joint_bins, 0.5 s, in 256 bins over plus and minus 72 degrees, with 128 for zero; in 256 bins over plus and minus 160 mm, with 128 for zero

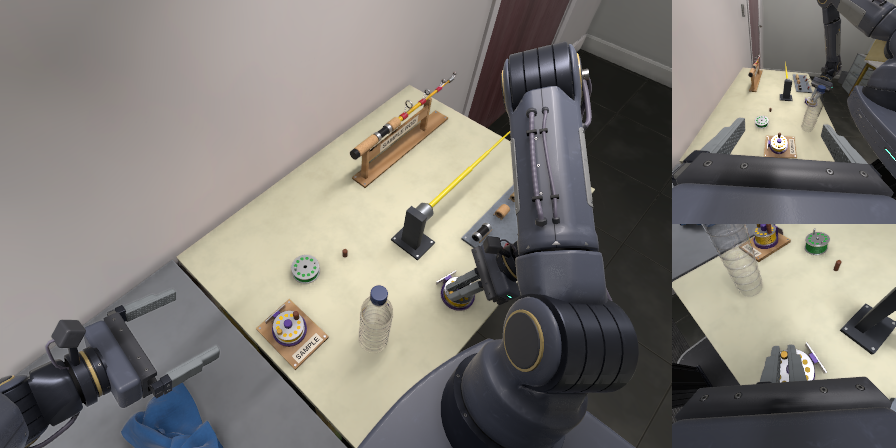R joints 41 56 -41 122 82 65 -18, 239 -342 44, 45 52 -72, 76 -65 0, 10. L joints 7 41 -8 99 54 74 42, 456 87 277, -8 -93 -35, -100 8 2, 110. Torso joints 541. Base. Camera 122 108 882, 41 -40 -82, -73 -69 -2

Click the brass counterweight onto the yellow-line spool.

127 125 127 130 126 128 129 0 128 128 128 128 128 128 128 255 128 128 128 128
